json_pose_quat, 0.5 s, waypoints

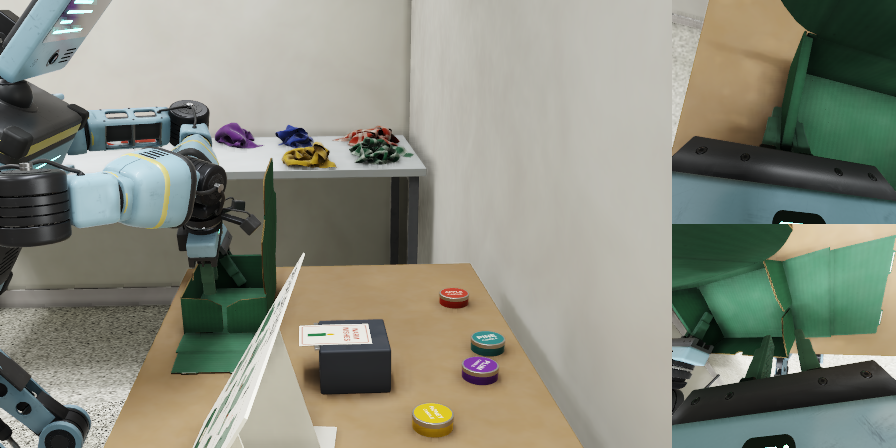R 498 -135 114, -1 32 -95, 4 -95 -32, 30. L 514 121 24, 51 1 -86, 2 -100 0, 9. Base. Camera 729 -1391 582, -1 96 -28, 100 0 -1
{"right": {"position": [0.498, -0.135, 0.114], "rotation": [0.163, -0.986, -0.020, 0.001], "gripper": 0.030}, "left": {"position": [0.514, 0.121, 0.024], "rotation": [0.003, -0.964, -0.011, -0.267], "gripper": 0.009}, "base": [0.000, 0.000, 0.000]}

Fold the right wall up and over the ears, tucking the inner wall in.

{"right": {"position": [0.519, -0.225, 0.077], "rotation": [0.062, -0.998, -0.021, 0.001], "gripper": 0.043}, "left": {"position": [0.516, 0.121, 0.014], "rotation": [0.003, -0.961, -0.013, -0.276], "gripper": 0.000}}
